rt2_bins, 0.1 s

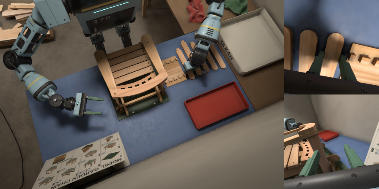R 518 -218 176, 44 89 -8, 89 -45 -3, 60. L 461 367 13, 1 1 -100, 0 -100 -1, 37. Base. Camera 782 -126 1112, -25 13 -96, 38 93 3

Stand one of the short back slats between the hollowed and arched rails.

0 128 128 128 128 128 128 115 128 128 128 128 128 128 255 128 128 128
